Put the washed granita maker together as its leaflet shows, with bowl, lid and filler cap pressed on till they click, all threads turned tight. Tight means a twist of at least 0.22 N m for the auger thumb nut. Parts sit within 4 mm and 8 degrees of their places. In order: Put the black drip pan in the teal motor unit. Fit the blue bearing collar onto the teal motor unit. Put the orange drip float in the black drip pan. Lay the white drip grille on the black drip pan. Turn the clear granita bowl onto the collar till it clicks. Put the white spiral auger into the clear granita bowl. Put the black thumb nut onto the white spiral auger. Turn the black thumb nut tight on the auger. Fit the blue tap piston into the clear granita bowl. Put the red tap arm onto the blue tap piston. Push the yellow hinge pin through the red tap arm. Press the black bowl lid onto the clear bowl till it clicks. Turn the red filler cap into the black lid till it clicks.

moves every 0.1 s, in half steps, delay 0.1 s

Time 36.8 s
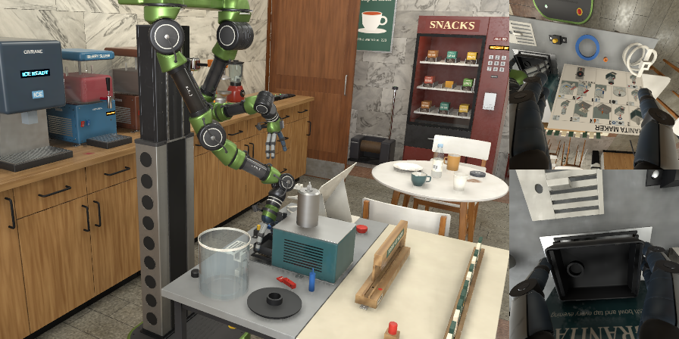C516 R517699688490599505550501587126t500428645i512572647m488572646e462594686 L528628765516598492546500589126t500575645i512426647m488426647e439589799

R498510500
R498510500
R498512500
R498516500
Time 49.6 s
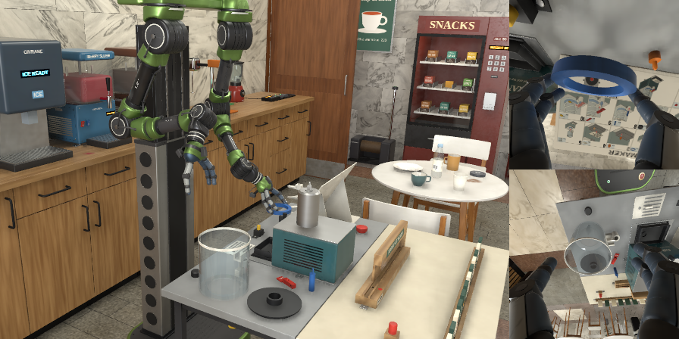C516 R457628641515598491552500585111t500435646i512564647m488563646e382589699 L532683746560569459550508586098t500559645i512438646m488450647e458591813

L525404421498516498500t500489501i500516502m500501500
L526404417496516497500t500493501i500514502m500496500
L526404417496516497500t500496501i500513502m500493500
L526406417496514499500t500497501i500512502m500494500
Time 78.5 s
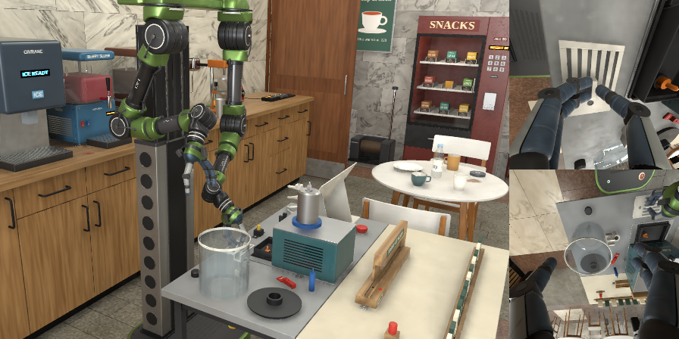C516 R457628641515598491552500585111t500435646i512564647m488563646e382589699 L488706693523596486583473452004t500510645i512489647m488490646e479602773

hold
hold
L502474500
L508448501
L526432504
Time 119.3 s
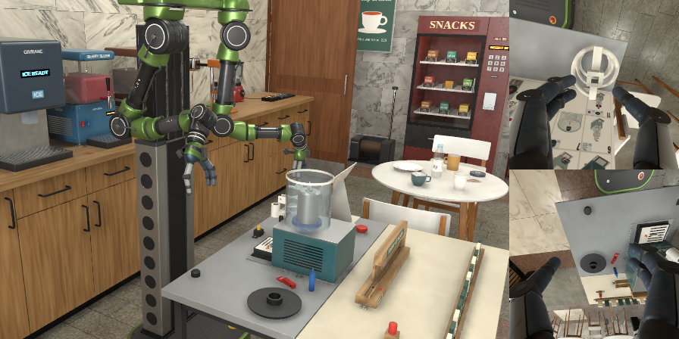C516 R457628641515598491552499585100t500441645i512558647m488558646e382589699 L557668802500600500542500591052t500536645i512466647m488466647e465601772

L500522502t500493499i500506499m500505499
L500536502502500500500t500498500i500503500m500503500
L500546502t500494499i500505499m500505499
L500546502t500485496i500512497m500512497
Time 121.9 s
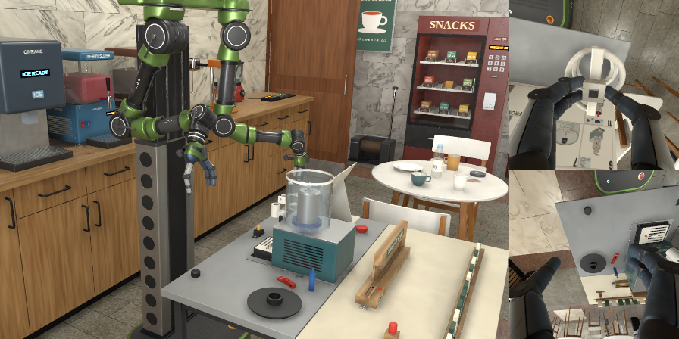C516 R457628641515598491552499585100t500441645i512558647m488558646e382589699 L557673802500600500543500590024t500520644i512480646m488479646e467601772

L500390439502528500500
L498384415502538500500
L499382394502542500500
L497386382500544500500
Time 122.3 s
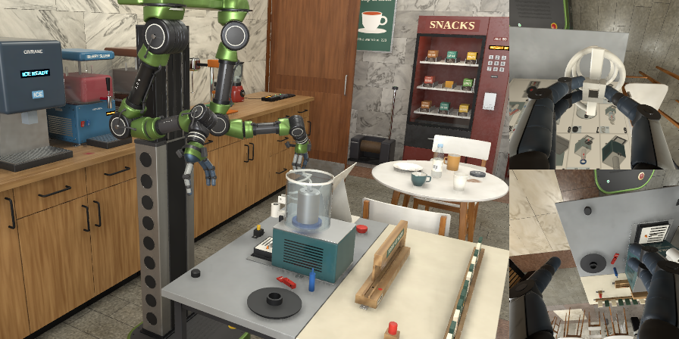C516 R457628641515598491552499585100t500441645i512558647m488558646e382589699 L557655792500600502557498582024t500520644i512480646m488479646e462600773

L498390376500542500500
L498392374498542500500
L499392372498542500500
L497394370496544499500
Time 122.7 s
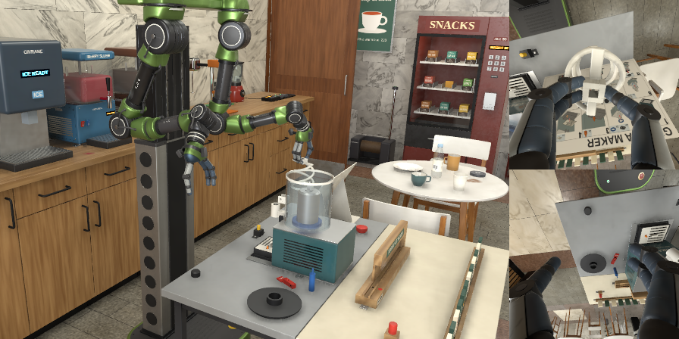C516 R457628641515598491552499585100t500441645i512558647m488558646e382589699 L557637772501600503575497566024t500520644i512480646m488479646e461600778

L497394370496544499500
L497394372496544501500
L497392372496544501500
L497392372494546499500
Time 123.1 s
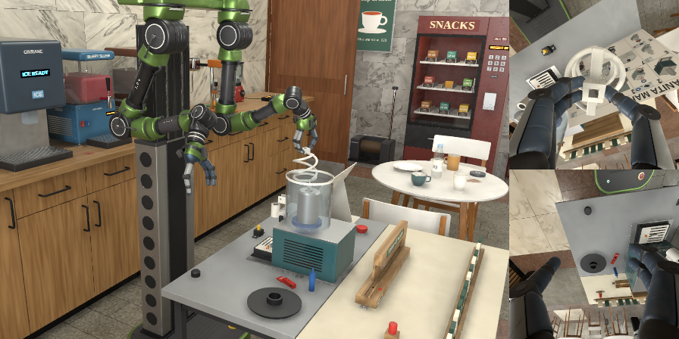C516 R457628641515598491552499585100t500441645i512558647m488558646e382589699 L557622753502600502588497548024t500520644i512480646m488479646e469601779

L495392369494546499500
L495394369494546499500
L493398367494544501500
L492404363494544501500
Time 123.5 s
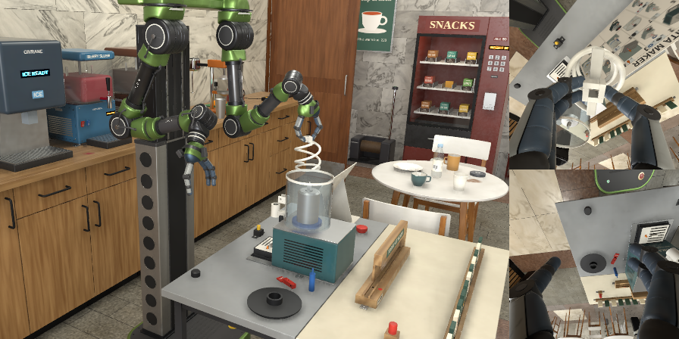C516 R457628641515598491552499585100t500441645i512558647m488558646e382589699 L556602729503600498598497521024t500520644i512480646m488479646e484602770

L491416357494546499500
L490428350494546499500
L489444346494546499500
L487458342494546499500
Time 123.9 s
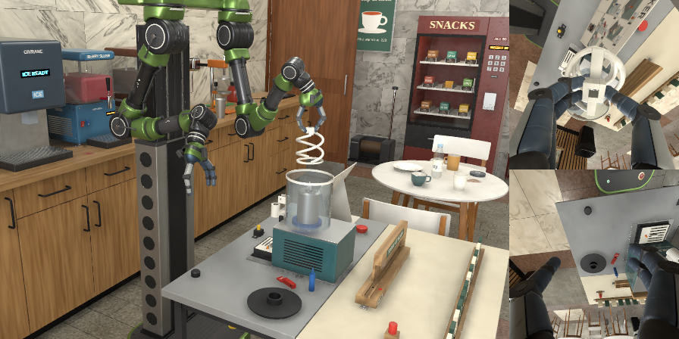C516 R457628641515598491552499585100t500441645i512558647m488558646e382589699 L555589705502600495600497495024t500520644i512480646m488479646e497598754

L487480344496546499500
L488500350500546500500
L490528375504544501500
L492548401508542501500
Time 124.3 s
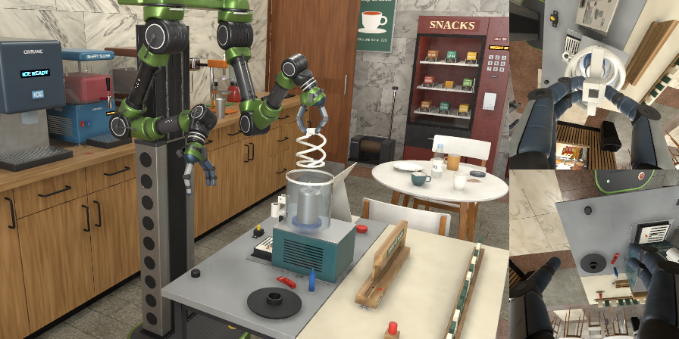C516 R457628641515598491552499585100t500441645i512558647m488558646e382589699 L553586679501600495595497469024t500520644i512480646m488479646e502592740

L496558437508534501500
L498556465508526499500
L500538486
hold
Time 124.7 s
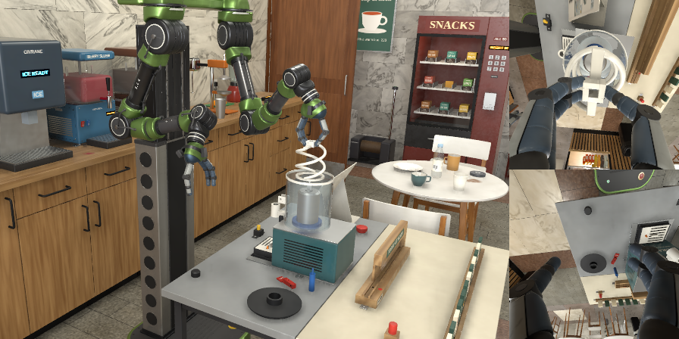C516 R457629641515598491552499585100t500441645i512558647m488558646e382589699 L552594668500600500588500453024t500520644i512480646m488479646e502591736

hold
hold
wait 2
Lt500477491
hold
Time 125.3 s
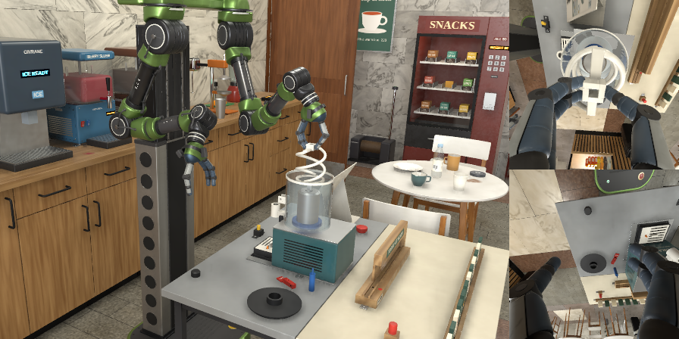C516 R457628641515598491552499585100t500441645i512558647m488558646e382589700 L552596667500600501587500450024t500520644i512480646m488479646e501591736

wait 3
L497498504
hold
hold
L499514506500498502500
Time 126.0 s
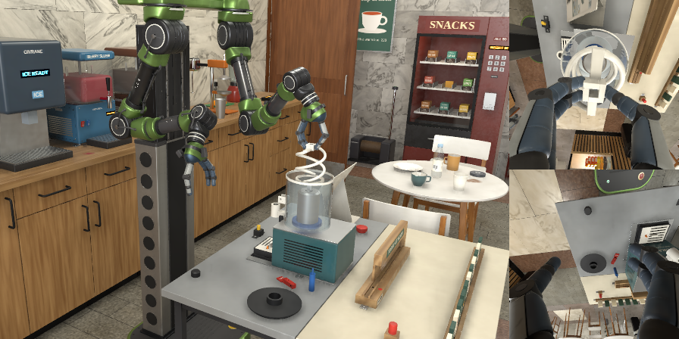C516 R457628641515598491552499585100t500441645i512558647m488558646e382589700 L552596668500600500587500450024t500520644i512480646m488479646e501591736

L501534506501496504500
L503556507
L501570504
L499578504
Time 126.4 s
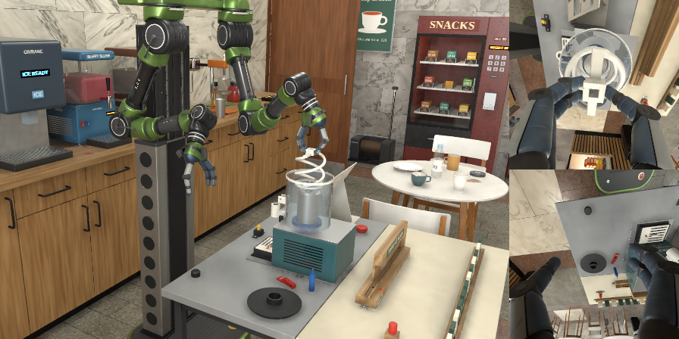C516 R457628641515598491552499585100t500441645i512558647m488558646e382589700 L552603668498600501588502452024t500520644i512480646m488479646e500592738

L497582504
L499580504
L497578504
L500568502
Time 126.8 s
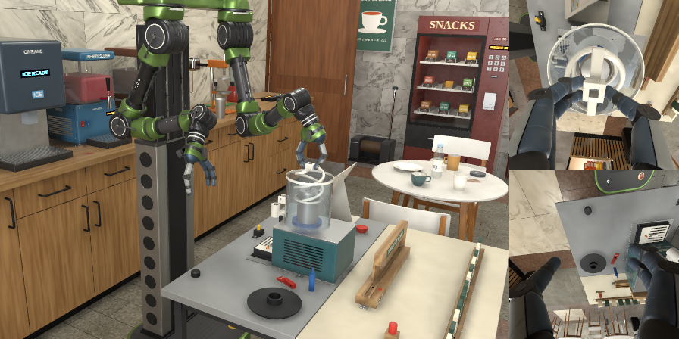C516 R457628641515598491552499585100t500441645i512558647m488558646e382589700 L552616668498600501588502452024t500520644i512480646m488479646e497595743

L498556502
L500534502
hold
hold
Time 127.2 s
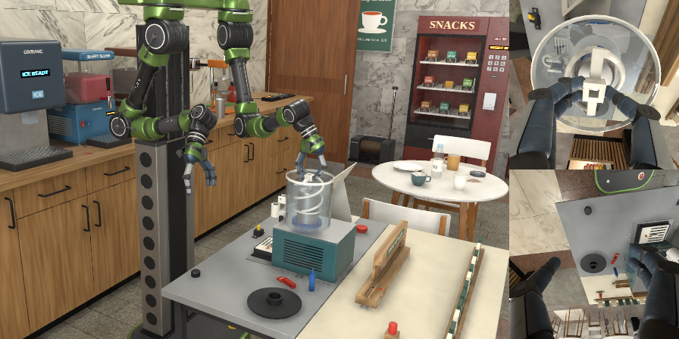C516 R457628641515598491552499585100t500441645i512558647m488558646e382589699 L552625668498600501588502452024t500520644i512480646m488479646e496596746

hold
hold
L498498502
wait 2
L500500502
L500506502
L500510502
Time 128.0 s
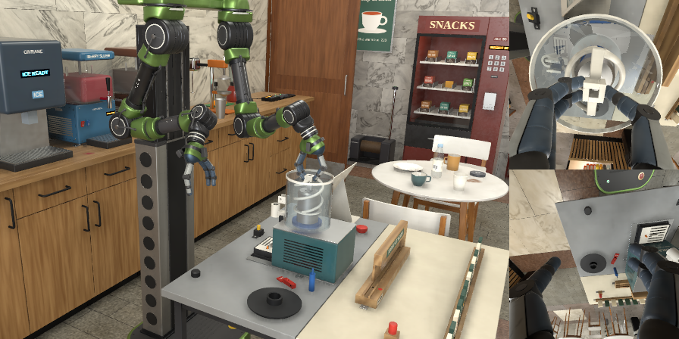C516 R457628641515598491552499585100t500441645i512558647m488558646e382589699 L552626668498600501588502452024t500520644i512480646m488479646e495596746

L500512502498498500500
L500512500
L500512500
L498512500
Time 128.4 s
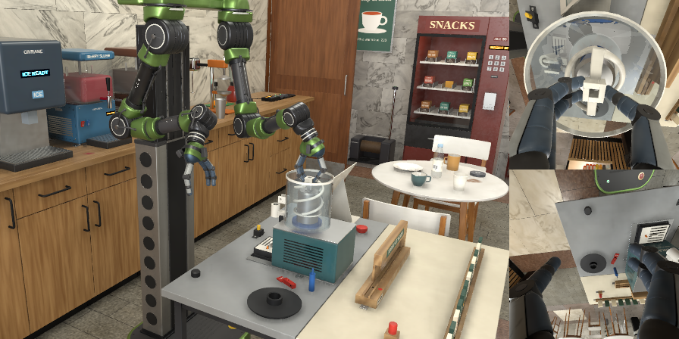C516 R457628641515598491552499585100t500441645i512558647m488558646e382589699 L553628668498600501588502452024t500520644i512480646m488479646e495596747

L498512502
L498512502
L500512502
L500512502
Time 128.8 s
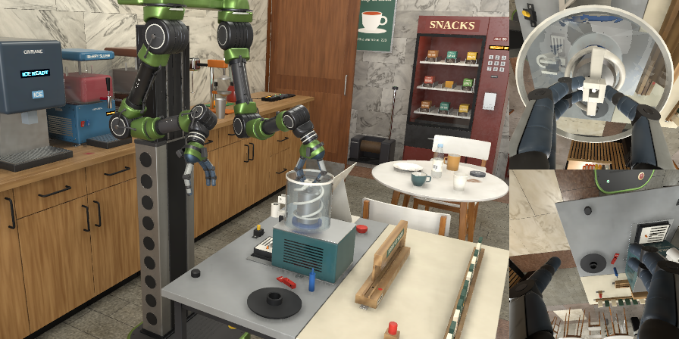C516 R457628641515598491552499585100t500441645i512558647m488558646e382589699 L553630668498600500588502453024t500520644i512480646m488479646e495597747

L499512504
L497512504
L497512504
L498510502
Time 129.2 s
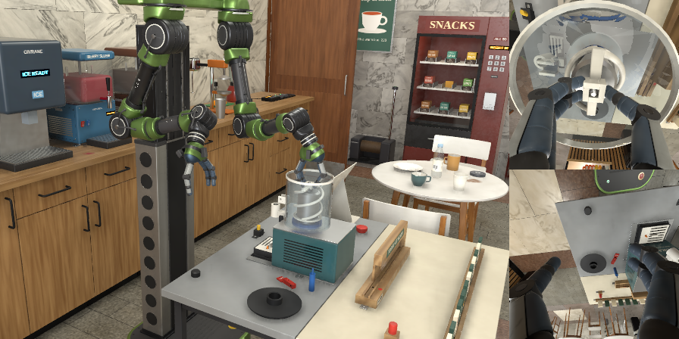C516 R457628641515598491552499585100t500441645i512558647m488558646e382589699 L553633668498600500588502453024t500520644i512480646m488479646e494597748

hold
hold
hold
Lt500482493i500516494m500516494
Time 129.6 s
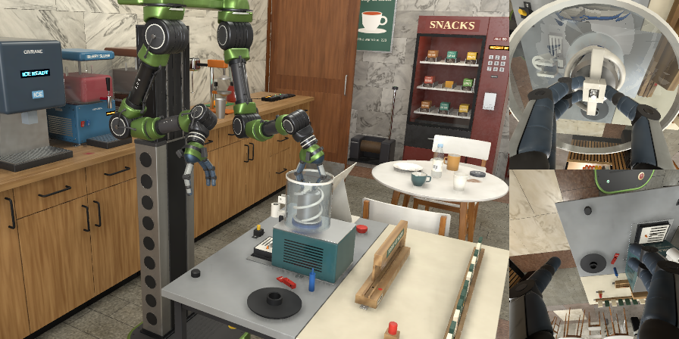C516 R457628641515598491552499585100t500441645i512558647m488558646e382589699 L553634668498600500588502453025t500521644i512479646m488479646e494597748

Lt500494498i500506498m500506498
Lt500501500i500499500m500499500
Lt500502500i500498500m500498500
Lt500503500i500497500m500497500
Lt500504500i500496500m500496500
Lt500507500i500494500m500494500
Lt500505501
Lt500504501
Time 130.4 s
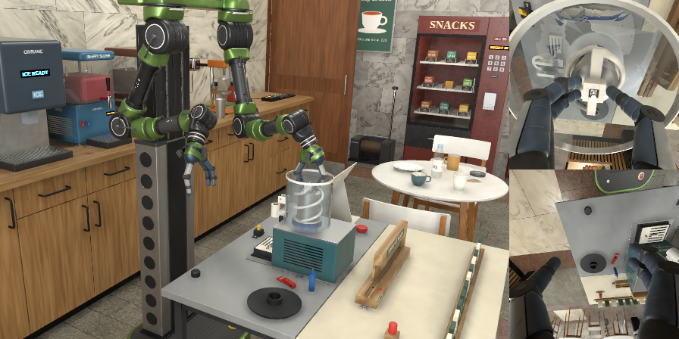C516 R457628641515598491552499585100t500441645i512558647m488558646e382589699 L553634668498600500588502453037t500527645i512473647m488473646e494597748

hold
L500494502
L500470502
L499442506500498500500
L495422517500484498500
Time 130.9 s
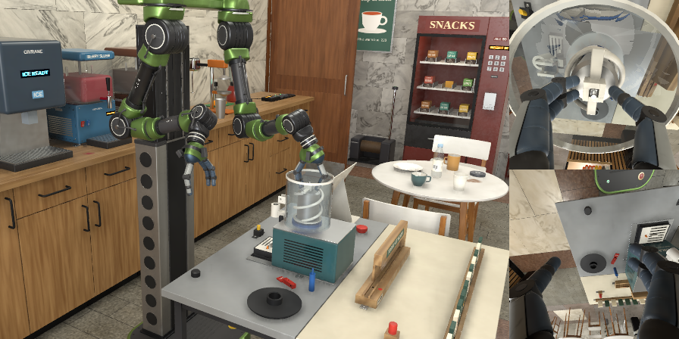C516 R457628641515598491552499585100t500441645i512558647m488558646e382589699 L553633668498600500588502453042t500530646i512471647m488471646e494597748

L488416535500468498500
L477422563501450496500
L467436590501438496500
L456462610501434496500
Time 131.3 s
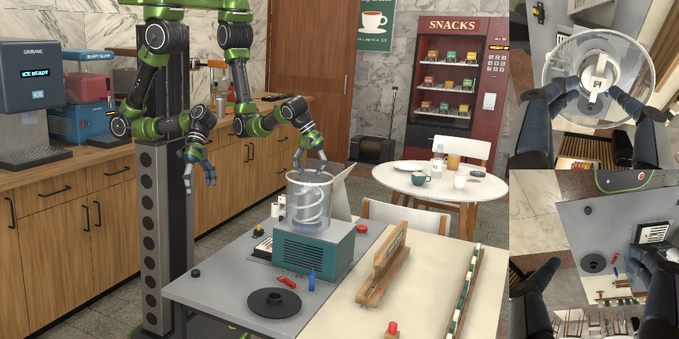C516 R457629641515598491552499585100t500441645i512558647m488558646e382589700 L551620672500600500594500466042t500530646i512471647m488471646e494597747

L446494619501432496500t500504500i500496500m500496500
L440534616500434498500t500506500i500494500m500494500
L438570607500434500500
L438600593502436500500
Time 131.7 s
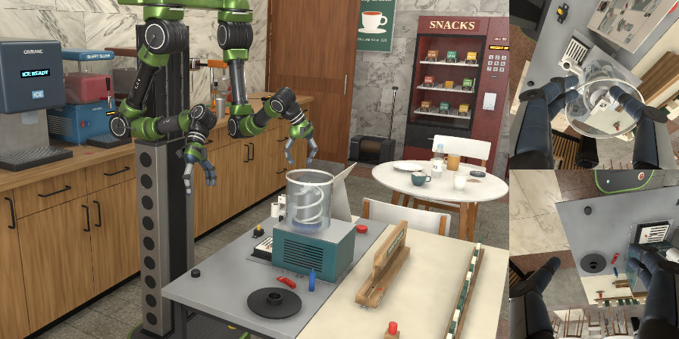C516 R457628641515598491552499585100t500441645i512558647m488558646e382589700 L544617690502600499600498503047t500533646i512469647m488468646e488600758

L440620583502438502500
L441630573502440502500
L442634570500442502500
L440636567500442502500
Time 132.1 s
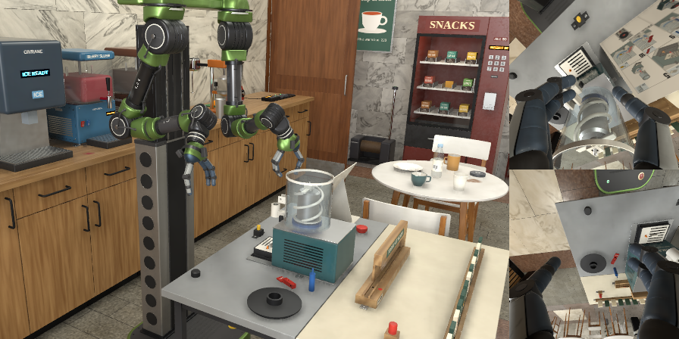C516 R457628641515598491552499585100t500441645i512558647m488558646e382589699 L534635705501600500592499539053t500536646i512466647m488465646e480602772

L440636567500442502500
L441636565500444502500
L443632562500446502500
L448620556500450500500
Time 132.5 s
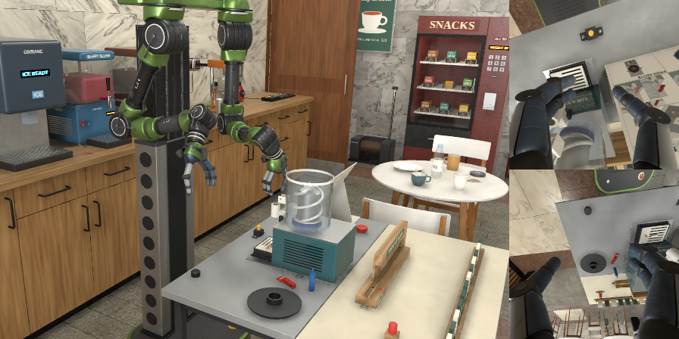C516 R457628641515598491552499585100t500441645i512558647m488558646e382589699 L524658715500600500575500567053t500536645i512466647m488465646e475601782

L455602549500456500500
L465578539500466500500
L473556528500474500500
L483532517
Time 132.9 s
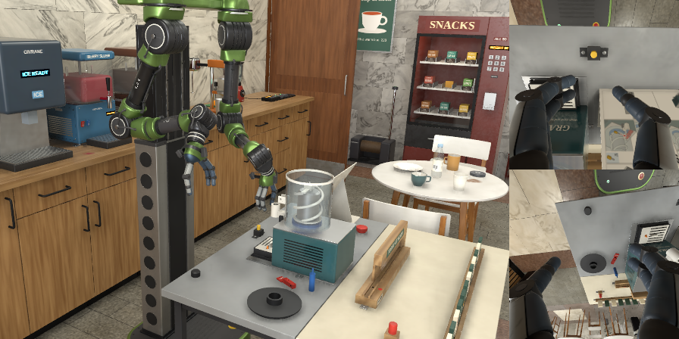C516 R457628641515598491552499585100t500441645i512558647m488558646e382589699 L516676724500600500555500584053t500536645i512466647m488465646e473601786

L492516509
hold
hold
hold
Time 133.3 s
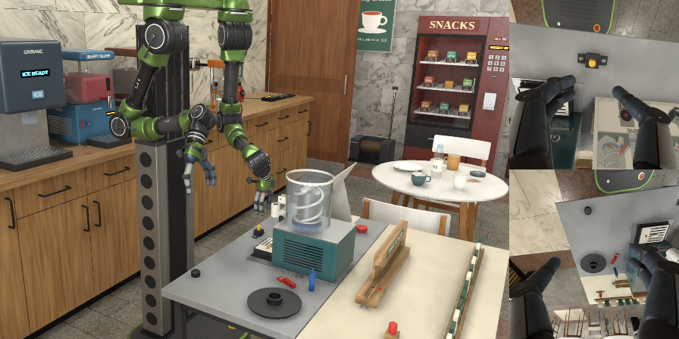C516 R457628641515598491552499585100t500441645i512558647m488558646e382589699 L514681726500600500549500587053t500536645i512466647m488465646e473601787

hold
hold
hold
L500500498
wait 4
B500495498
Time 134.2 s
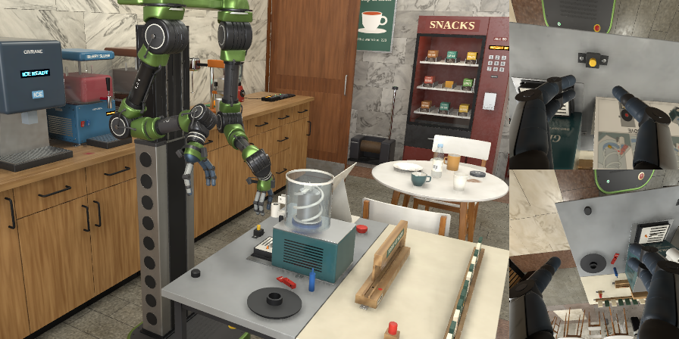C516 R457628641515598491552499585100t500441645i512558647m488558646e382589699 L514681726500600500549500587053t500536645i512466647m488465646e473601787

B499486494
B499476490
B498467486
B498459482
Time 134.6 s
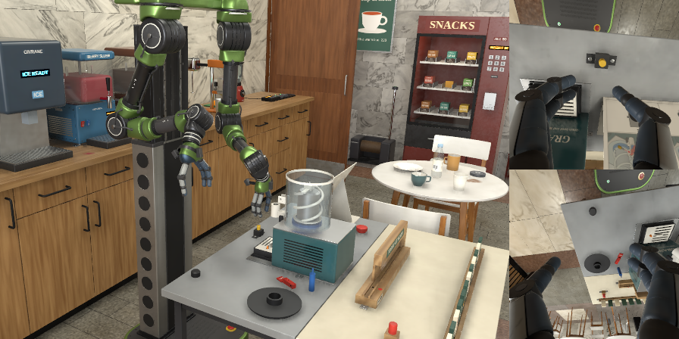C516 R452628636515598491554500584100t500441645i512558647m488558646e379589696 L511681719500600500551500586053t500536645i512466647m488465646e471601782

L495498495500500500500 B497451478
B497445476
B496440474
B496437473
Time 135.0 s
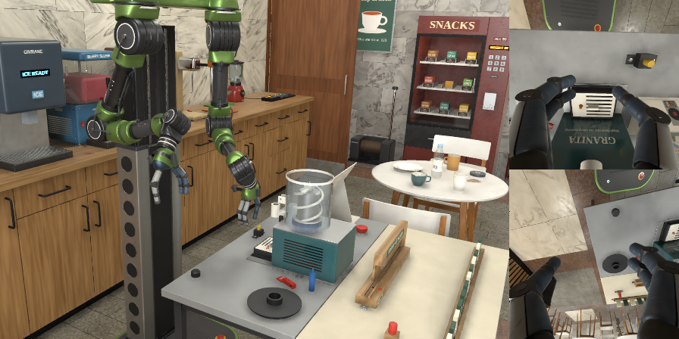C516 R433628616515598490559499581100t500441645i512558647m488558646e366589683 L497681696500600500557500582053t500536645i512466647m488465646e463601763

B496435472
B496435472
B495436472
B496439473
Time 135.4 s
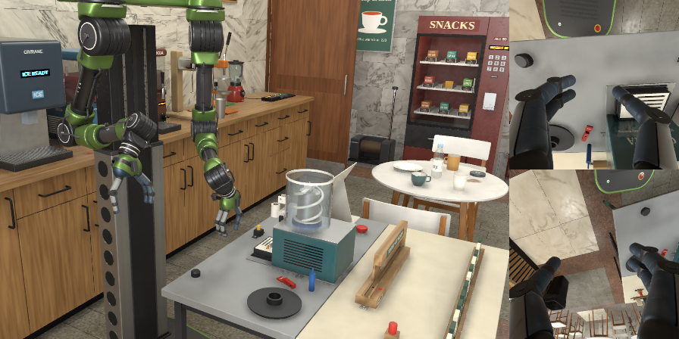C516 R411628596514598489565499576100t500441645i512558647m488558646e346589666 L481681671500600500562500578053t500536645i512466647m488465646e450601738

B496444475
B497450478
L503500505 B497456481
B498464485
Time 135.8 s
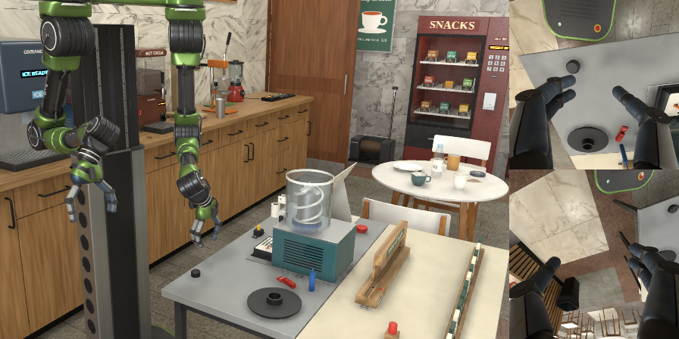C516 R384629576513598488571499571100t500441645i512558647m488558646e327589653 L460681645500600500569500573053t500536645i512466647m488465646e436601717

B499474489
B500484493
hold
hold
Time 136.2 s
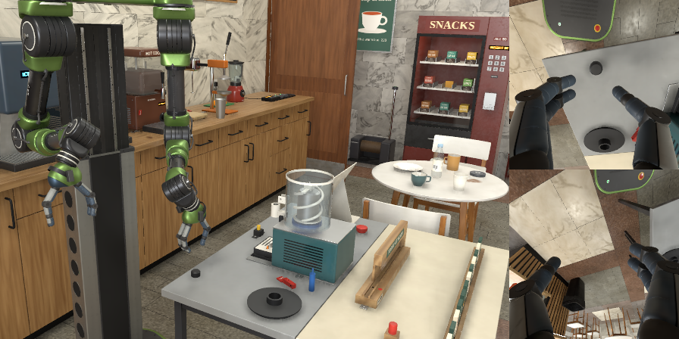C516 R374629570513598488573499568100t500441645i512558647m488558646e318589646 L452681636500600500571500571053t500536645i512466647m488465646e429601707

hold
hold
hold
hold
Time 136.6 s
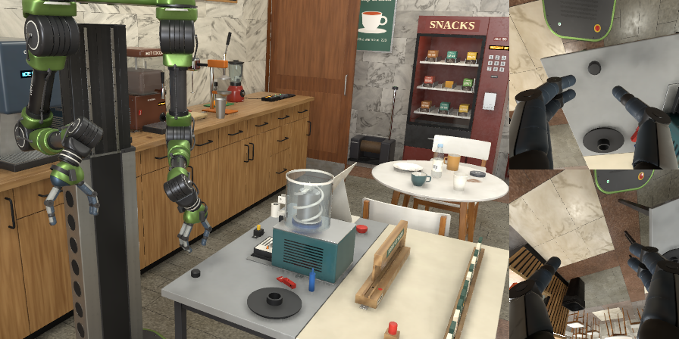C516 R375628571512598487573500568100t500441645i512558647m488558646e318589646 L453681637500600500571501571053t500536645i512466647m488465646e429601707

R496502497
R498510500e500510500 L500510500e500510500
R502526502e500526500 L502526502e500526500
R502544502e500542500 L502546502e500542500
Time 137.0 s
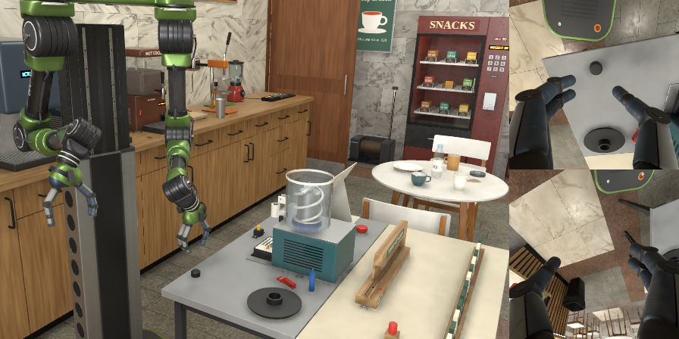C516 R374629570513598488573499568100t500441645i512558647m488558646e318589646 L452682637500600500571500571053t500536645i512466647m488465646e429601706

R502558502e498550500 L500560502e500552498
R500562500e498554502 L500562500e500554498
R498558500e500554502 L498558500e500554498
R498546500e500554500 L500546500e500554502
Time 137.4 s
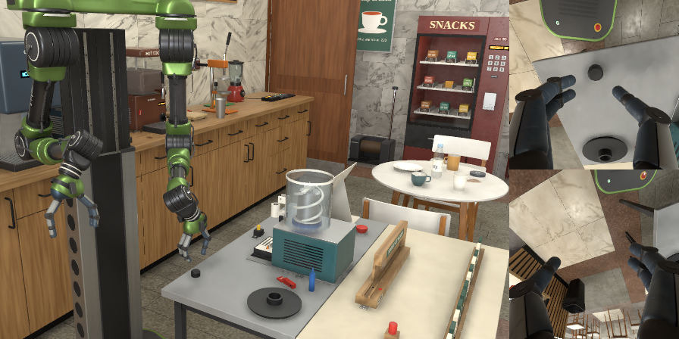C516 R375639570513598488573499569100t500441645i512558647m488558646e318597647 L453691637500600500571500571053t500536645i512466647m488465646e429609706

R500528502e502542498 L500528502e499540504
L500512502
hold
hold
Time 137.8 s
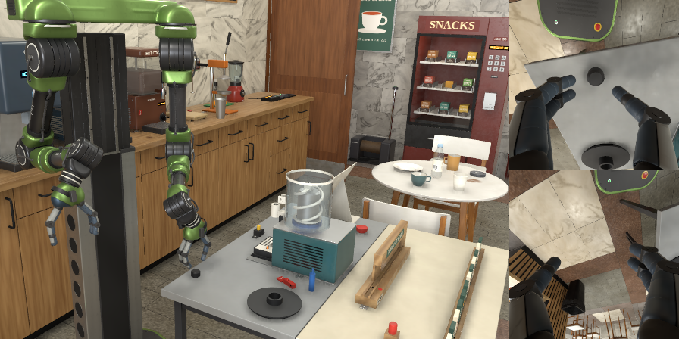C516 R375643570513598488573499568100t500441645i512558647m488558646e318604646 L453696637500600500571500571053t500536645i512466647m488465646e429616707

hold
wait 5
L501516504t500495500i500505500m500505500
L503532509
L503544509t500495500i500505500
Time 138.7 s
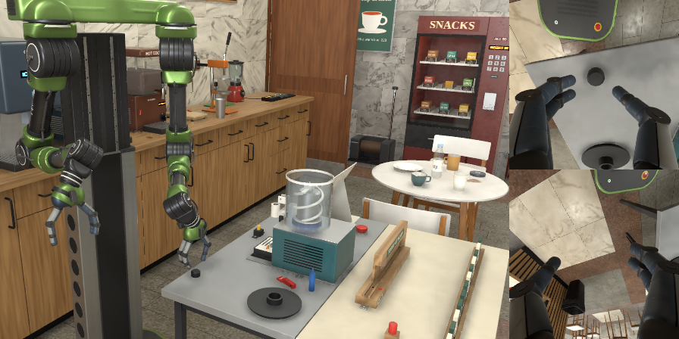C516 R375643570513598488573499569100t500441645i512558647m488558646e318604646 L453696637500600500571500571052t500535646i512466647m488466646e429616706

L503548507i500502500m500502500
L501544504t500493498i500505499m500505499
L500538502t500499500i500501500m500501500
L500524502
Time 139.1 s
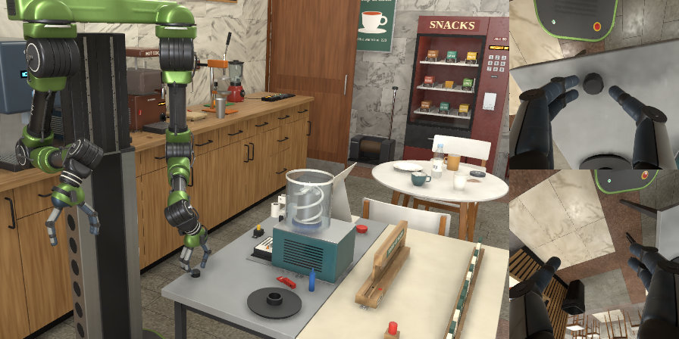C516 R375643570513598488573499568100t500441645i512558647m488558646e318604646 L453704638500600500571500571042t500530645i512471647m488470646e429616705

L500512500
hold
Lt500496500i500504500m500504500
Lt500488500i500512500m500511500
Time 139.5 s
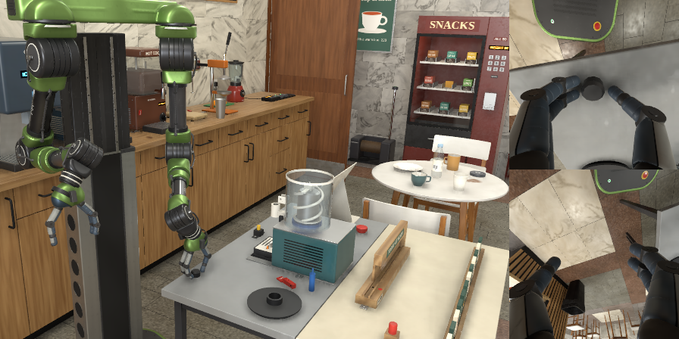C516 R375644570513598488573499569100t500441645i512558647m488558646e318604646 L453707638500600500571500571041t500529645i512472647m488471646e429616704

Li500512500m500512500
Lt500498500i500501500m500501500
Lt500495498i500504498m500503499
Lt500490496i500507497m500506498
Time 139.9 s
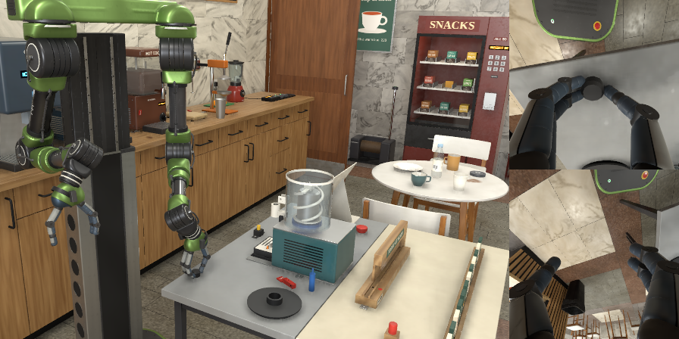C516 R375643570513598488573499569100t500441645i512558647m488558646e318604646 L453707638500600500571500571026t500522646i512479647m488478647e429616704

Lt500487495i500510497m500509497
Lm500509497
Li500511497m500510497
hold
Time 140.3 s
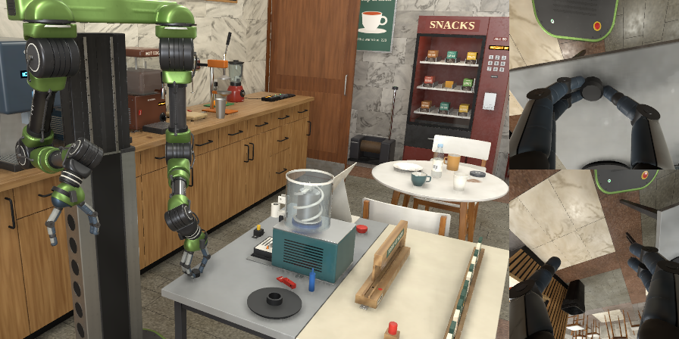C516 R375644570513598488573499569100t500441645i512558647m488558646e318604646 L453707638500600500571500571025t500520645i512478646m488478646e429616704

hold
L500470500
L502438502
L513408504500500498500
L529394511
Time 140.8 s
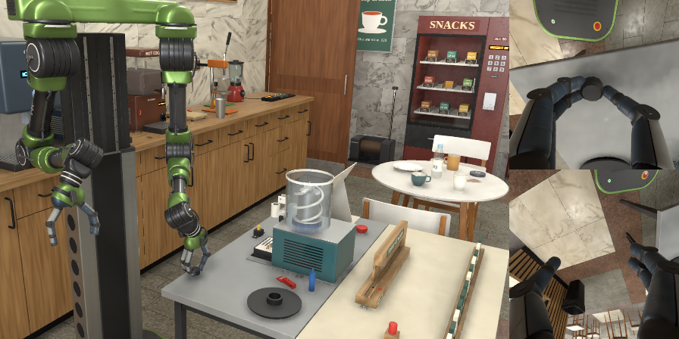C516 R375644570513598488573499569100t500441645i512558647m488558646e318604646 L453703638500600500571500571025t500520645i512479646m488478646e429616705

L552382517501498496500
L571376524501496494500
L589374529501496494500
L598374532501496494500
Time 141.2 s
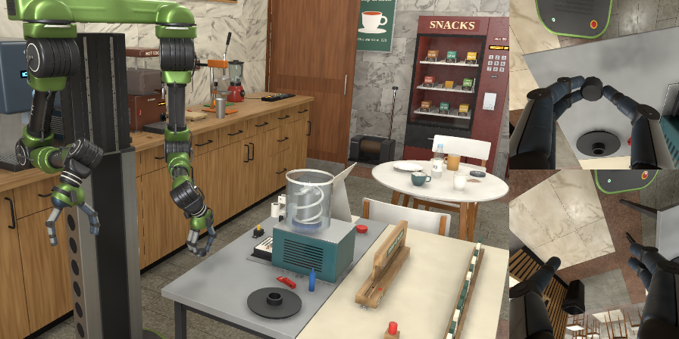C516 R375644570513598488573499569100t500441645i512558647m488558646e318604646 L460684640501600499570499571025t500520645i512479646m488478646e426615710

L604376535501496492500
L606378536501494492500
L607380538502494490500
L607380538500494490500
